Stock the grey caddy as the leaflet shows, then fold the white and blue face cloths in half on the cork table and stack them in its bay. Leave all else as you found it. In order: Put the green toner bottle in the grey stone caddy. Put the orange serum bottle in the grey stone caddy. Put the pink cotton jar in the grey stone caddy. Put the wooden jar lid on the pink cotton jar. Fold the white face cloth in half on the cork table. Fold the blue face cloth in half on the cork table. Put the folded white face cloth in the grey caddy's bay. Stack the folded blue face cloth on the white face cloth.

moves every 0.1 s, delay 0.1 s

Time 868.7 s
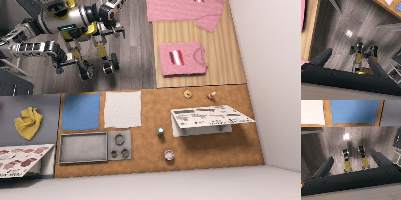C576 R381729357500600500404500473110e311686363 L446722406500600500404500473110e476682469

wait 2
L501500500
L503501500499499500500e499500504
L505501500498498500500e498499507
L506501500498497500500e498499508
L508502500498496501500e498500510
L510503501497495501500e497500513
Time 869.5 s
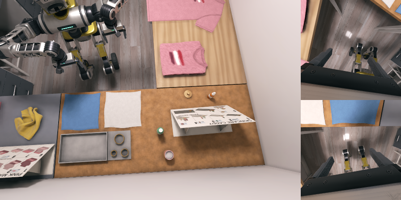C576 R381729357500600500404500473110e311686363 L448723405500600497405499469110e475682473

L511503501496495501500e496501516
L513503501495495501500e496502517
L515504502495494502500e496503519
L516505503494493502500e495504520
L517505503494493502500e495506521
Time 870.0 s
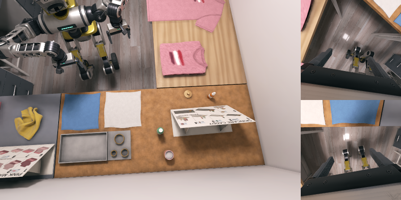C576 R381729357500600500404500473110e311686363 L456725406497599489409493460110e473684483

L518506503493493503500e495508521
L519507504492492504500e494509521
L518508505492492504500e494511522
L517509505492493504500e495513521
L517510504492493504500e496515520
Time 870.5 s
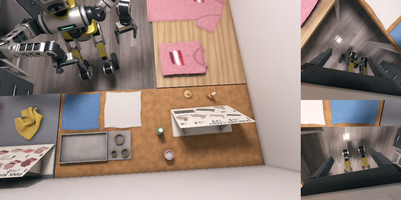C576 R381729357500600500404500473110e311686363 L465728408494597475416482450110e471688493

L516511504492493505500
L514512504491494505500
L513512503491495505500e496519517
L511512502492495505500e498521514
L509513501493495505500e498520512
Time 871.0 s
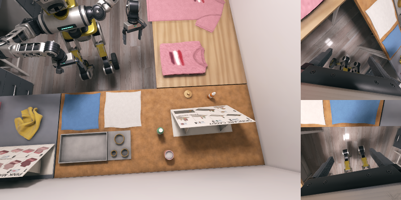C576 R381729357500600500404500473110e311686363 L474735411488589457425463445110e468700505

L507513501493496505500e498520511
L505512500493497505500e498518509
L504511499494497505500e498516508
L503510498494498504500e498514506
L502508498495498503500e498513506
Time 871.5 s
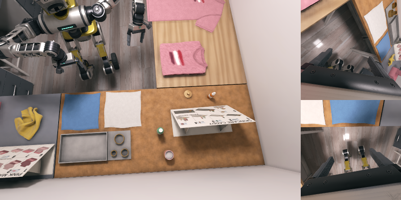C576 R381729357500600500404500473110e311686363 L477742410482581445433449446110e467710510

L501506498496499503500e500512503
L501505498497499502500e500509502
L501504499e500505501
L500502500
L500501500500500501500
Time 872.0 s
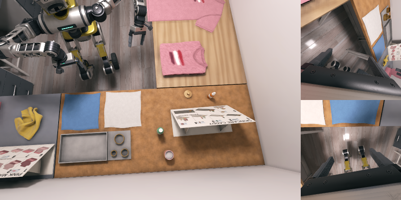C576 R381729357500600500404500473110e311686363 L477745410481577440436443448110e467714511

hold
hold
hold
B497500506
B491500520
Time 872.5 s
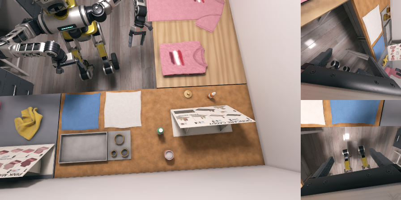C576 R381729357500600500404500473110e311686363 L477745410480577439437443448110e467714511

B483499538
R501499501 L500499502 B477499552
L500499502 B474499558
B475499556
R500500500 B480499546
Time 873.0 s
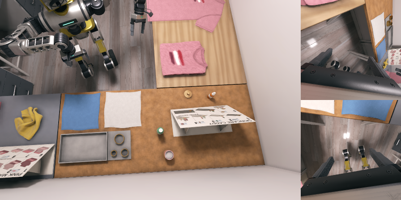C576 R393729370500600500409500458110e322686366 L480745437489577437445443439110e454714536

B487499530
R500501499 B496500512
R499501499 L500501498 B507500503
L500501498 B518500505
B528500511
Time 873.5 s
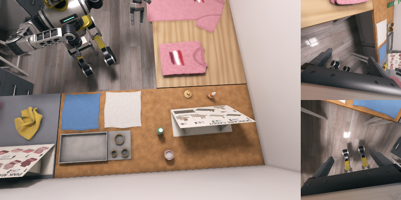C576 R400729379500600500414500449110e331686366 L480745454496577436452442434110e445714548

B537501516
B545501519
B553501522
B559501525
B563502527
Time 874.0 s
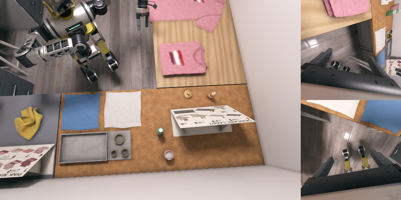C576 R416729364500600500417500444110e347686348 L491745444500577436456443431110e450714537

B565502528
B565502528
B563501527
B560501525
B555501523
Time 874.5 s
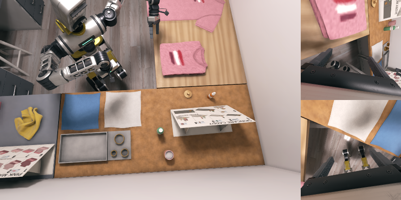C576 R450729339500600500424500435110e386686313 L515745427507577437464443426110e464714513

B549501520
B541501517
B531501514
B521500509
B510500504
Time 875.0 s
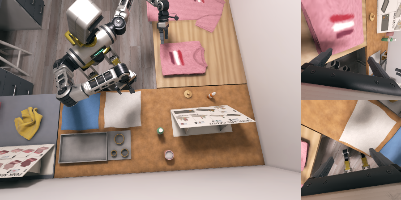C576 R470729327500600500428500430110e404686300 L529745419511577437469443424110e472714503

L499499500500500499500 B503500498
B500500489
B501500477
R500500499 L501500499 B502500466
R500500499 B503500456
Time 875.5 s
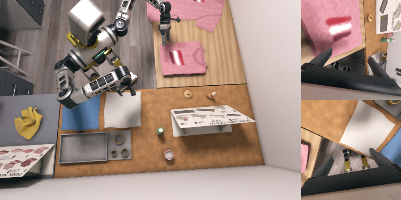C576 R469729324500600500426500432110e403686298 L531745414510577437467443425110e476714499

R499500499 L500500499 B504500447
B505500439
B505499433
L500500499 B505499428
B505500425
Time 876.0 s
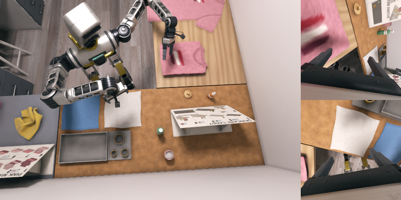C576 R452729310500600500414500450110e382686298 L532745384496577436452443434110e497714480

B504500424
R500500500 B504500424
B505500425
B505500429
B504499435
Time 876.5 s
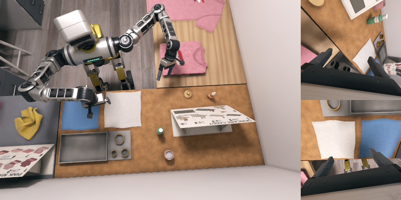C576 R425729297500600500403500477110e355686307 L524745346478577440434443451110e518714448

L500500501 B504499441
B503500449
B502500459
B502500469
R501500500 L500500501 B502500480
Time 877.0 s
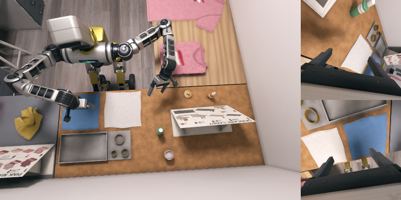C576 R404729294500600500400500498110e337686318 L510745320466577446425443466110e526714421

L501500501 B501500491
hold
hold
R500500500
hold
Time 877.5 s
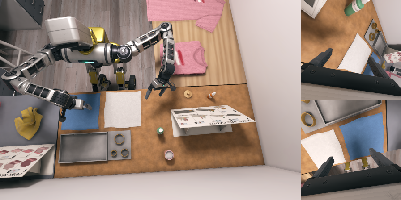C576 R401729293500600500400500502110e335686320 L508745316464577447424443468110e527714416

hold
L501500492501498497500
L502501482502495494500
L504502473503493490500
L505502467504491488500
L505502463504490487500
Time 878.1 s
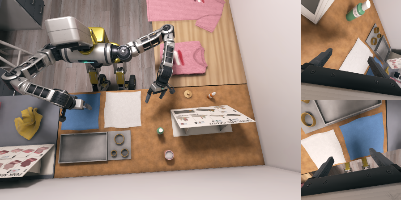C576 R401729294500600500400500502110e335686320 L509745307477582448421453460110e532711404

L505503463503490486491
L505504463503490486500
L505506463503490486488
L506508463503490486500
L506509463504490486487
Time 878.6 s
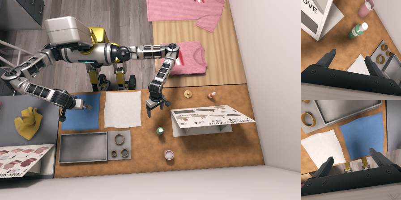C576 R401729293500600500400500502110e335686320 L512748287509588453421477443089e536724371

L505509464504490486500e484528440
L504509466503491486494e481517449
L504506474503493489500
L503505482502495492500
L502503491
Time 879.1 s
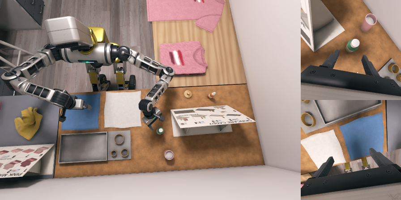C576 R401729293500600500400500502110e335686320 L515752269535586462429498429070e528734347

hold
hold
hold
L504509495
L510519490
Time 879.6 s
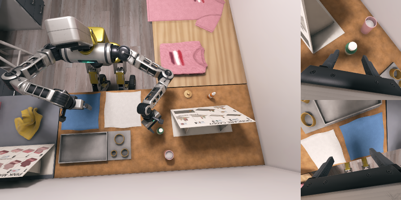C576 R401729293500600500400500502110e335686320 L515753268538585463430500429070e527734346

L513527487
L514529486
L512526488
L509520491
L505511496
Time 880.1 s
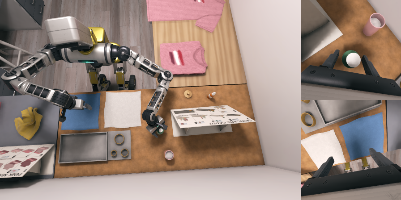C576 R401729293500600500400500502110e335686320 L522768261538585463430500429070e527738347

hold
hold
L500499500500499500460
hold
hold
